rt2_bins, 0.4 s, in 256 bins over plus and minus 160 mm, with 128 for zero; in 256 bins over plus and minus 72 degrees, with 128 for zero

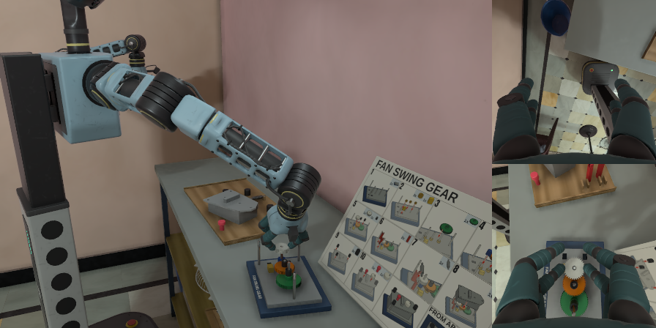R 299 -605 99, 25 53 -81, 91 -43 0, 25, tips 19 -20 131, 19 21 131, -19 22 131, -19 -22 131. L 342 334 298, 0 0 -100, 0 -100 0, 112, tips 19 66 131, 19 -66 131, -19 -66 131, -19 66 131. Base. Camera -240 -1246 555, 54 78 -31, 82 -57 -1

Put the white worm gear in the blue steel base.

0 128 128 116 128 128 128 198 128 128 128 128 128 128 128 127 127 128 129 128 128 128 128 128 128 128 0 128 128 128 128 128 128 128 128 128 128 128 128 128 128 128
